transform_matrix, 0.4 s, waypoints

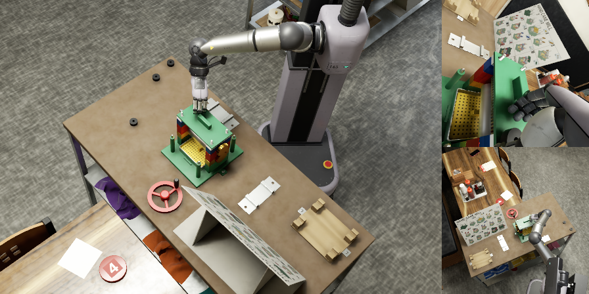R 307 -515 201, -1 0 -100, 100 0 -1, 40, tips 8 8 104, 18 62 105, 3 60 105, -11 70 102. Base. Camera 1411 -586 1646, -54 7 -84, 4 100 6
matrix: 0.004 1.000 -0.007 0.307 1.000 -0.004 -0.002 -0.515 -0.002 -0.007 -1.000 0.201; gripper: 0.040; thumb: 0.008 0.008 0.104; index: 0.018 0.062 0.105; middle: 0.003 0.060 0.105; ring: -0.011 0.070 0.102
base: 0.000 0.000 0.000

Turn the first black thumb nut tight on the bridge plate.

matrix: 0.003 1.000 -0.028 0.278 1.000 -0.003 0.011 -0.508 0.011 -0.028 -1.000 0.201; gripper: 0.033; thumb: 0.013 0.017 0.105; middle: 0.003 0.062 0.105; ring: -0.011 0.063 0.102
base: 0.000 0.000 0.001
